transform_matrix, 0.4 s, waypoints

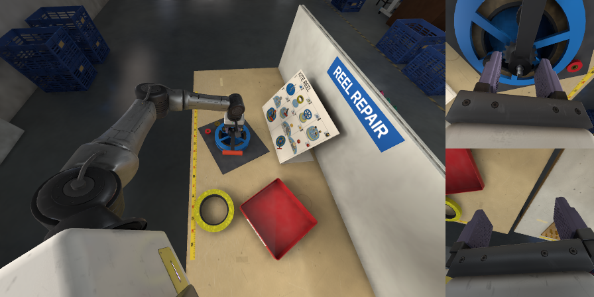R 400 -340 361, 0 0 -100, 0 -100 0, 94. L 538 401 101, 0 0 -100, -76 65 0, 51. Head 52 60. Camera 200 52 742, 30 39 -87, 79 -61 0
right matrix: 1.000 0.001 0.001 0.400 0.001 -1.000 -0.001 -0.340 0.001 0.001 -1.000 0.361; gripper: 0.094
left matrix: -0.648 -0.762 -0.003 0.538 -0.762 0.648 -0.002 0.401 0.004 0.001 -1.000 0.101; gripper: 0.051
head: 0.916 1.054

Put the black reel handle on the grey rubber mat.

left matrix: -0.648 -0.762 -0.002 0.538 -0.762 0.648 -0.002 0.401 0.003 0.000 -1.000 0.086
head: 0.913 1.053
